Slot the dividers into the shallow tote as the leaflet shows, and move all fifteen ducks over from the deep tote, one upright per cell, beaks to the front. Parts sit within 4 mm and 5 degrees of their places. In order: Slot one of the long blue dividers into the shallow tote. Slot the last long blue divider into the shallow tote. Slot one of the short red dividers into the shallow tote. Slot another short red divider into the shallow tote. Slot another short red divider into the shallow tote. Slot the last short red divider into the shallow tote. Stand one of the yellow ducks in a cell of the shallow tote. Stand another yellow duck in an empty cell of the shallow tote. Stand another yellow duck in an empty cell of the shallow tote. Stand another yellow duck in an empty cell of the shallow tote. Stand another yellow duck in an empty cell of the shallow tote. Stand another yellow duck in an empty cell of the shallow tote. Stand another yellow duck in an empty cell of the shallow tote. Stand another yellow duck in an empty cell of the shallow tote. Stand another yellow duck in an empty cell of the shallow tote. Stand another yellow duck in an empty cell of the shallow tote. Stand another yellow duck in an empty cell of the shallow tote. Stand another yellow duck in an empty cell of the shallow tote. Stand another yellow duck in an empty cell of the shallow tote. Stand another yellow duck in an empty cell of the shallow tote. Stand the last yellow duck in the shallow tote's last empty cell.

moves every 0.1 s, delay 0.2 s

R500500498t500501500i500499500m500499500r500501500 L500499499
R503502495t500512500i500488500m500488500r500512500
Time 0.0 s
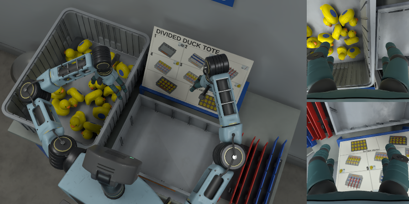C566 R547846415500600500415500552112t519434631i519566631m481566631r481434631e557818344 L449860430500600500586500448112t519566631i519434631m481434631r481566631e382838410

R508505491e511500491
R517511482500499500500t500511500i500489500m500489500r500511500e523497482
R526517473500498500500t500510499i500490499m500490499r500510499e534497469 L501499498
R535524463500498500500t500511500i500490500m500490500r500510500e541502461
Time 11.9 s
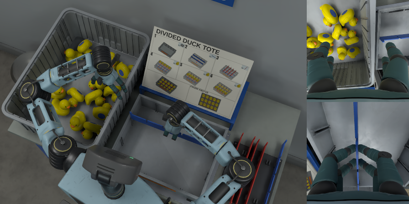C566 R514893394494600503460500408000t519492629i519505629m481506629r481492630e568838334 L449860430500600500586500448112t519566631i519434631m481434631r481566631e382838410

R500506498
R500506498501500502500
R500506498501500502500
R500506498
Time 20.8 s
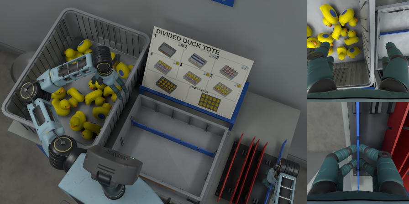C566 R616909344500600500408500539000t518494630i519507630m481507631r481494630e585837277 L449860430500600500586500448112t519566631i519434631m481434631r481566631e382837410

R493435500500493500500
R484432502500486500500
R464445506500478500500
R443464510499472500500
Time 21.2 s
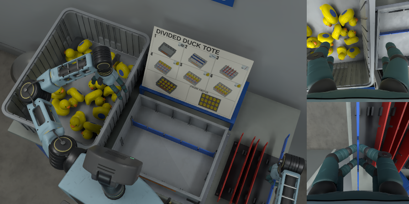C566 R614890345501600501405500532000t518494630i519507630m481507631r481494630e584833274 L449860430500600500586500448112t519566631i519434631m481434631r481566631e382837410

R429483513499469500500
R423494514499470501500
R421499513500470501500
R420500513500471501500e504498520
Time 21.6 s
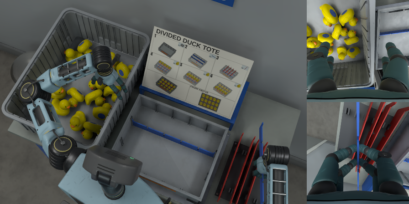C566 R590882350501600500400501495000t518494630i519507630m481507631r481494630e584832274 L449860430500600500586500448112t519566631i519434631m481434631r481566631e383837410

R419501513500471501500e503499528
R419500514500471501500
R419501514500470502500
R419501514500470502500
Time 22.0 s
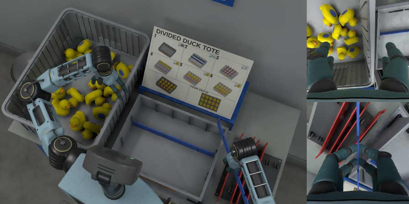C566 R563882356502600500408502461000t518494630i519507630m481507631r481494630e586832282 L449860430500600500586500448112t519566631i519434631m481434631r481566631e382837410

R419501513500470501500
R419500513500471501500
R419501513500471501500e483501567
R421502513500471501500
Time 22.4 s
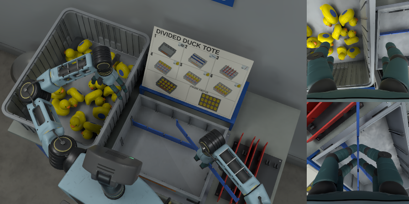C566 R539882362501600500424501435000t518494630i519507630m481507631r481494630e585833301 L449860430500600500586500448112t519566631i519434631m481434631r481566631e382837410

R426504512500472501500
R433506511500475501500
R448508508500480501500
R463508505500486501500
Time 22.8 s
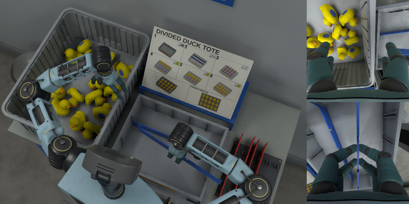C566 R514883368501600500449501414000t518494630i519507630m481507631r481494630e576834324 L449860430500600500586500448112t519566631i519434631m481434631r481566631e382837410

R480505502
R491502500
R498501499501499501500
hold
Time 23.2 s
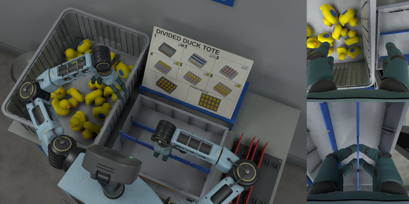C566 R504886369501600500460500408000t518494630i519507630m481507631r481494630e570835332 L449860430500600500586500448112t519566631i519434631m481434631r481566631e382837410

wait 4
R501499498
hold
hold
hold
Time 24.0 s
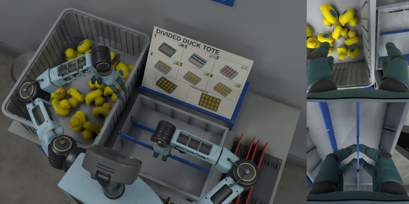C566 R504886369500600500460500408000t518494630i519507630m481507631r481494630e571835332 L449860430500600500586500448112t519566631i519434631m481434631r481566631e382837409

hold
R501501499501499501500
R501503499501499502500
R501505499501499503500
R501506499t500523486i500465473r500536471
R501506498501500502500
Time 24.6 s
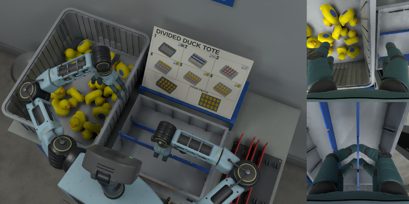C566 R504887369498600501461500408000t518494630i519507630m481507631r481494630e571836331 L449860430500600500586500448112t519566631i519434631m481434631r481566631e382837409

R502506498
R503506498
R503506498500500500500
R502506498
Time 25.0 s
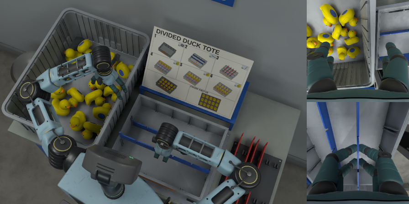C566 R505889369497600502461501408000t518494630i519507630m481507631r481494630e572837329 L449860430500600500586500448112t519566631i519434631m481434631r481566631e382837409

R501498499
hold
hold
hold
